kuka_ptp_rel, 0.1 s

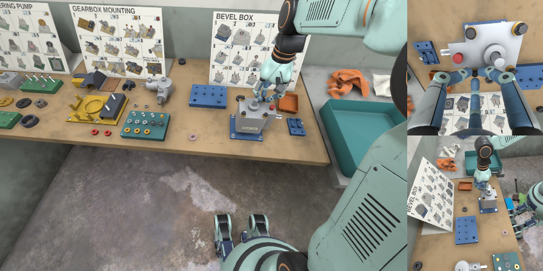R joints 1 11 92 0 66 -51, 469 -9 147, 0 0 -100, 65 76 1, 14, tips 0 -15 147, 13 7 147, -13 8 146. Torso joints 175. Camera 48 210 560, 53 0 -85, 0 -100 0

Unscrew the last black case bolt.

PTP_REL {A1 0.02, A2 -0.13, A3 0.17, A4 0.00, A5 -0.17, A6 12.75}
GRIP(15.2)
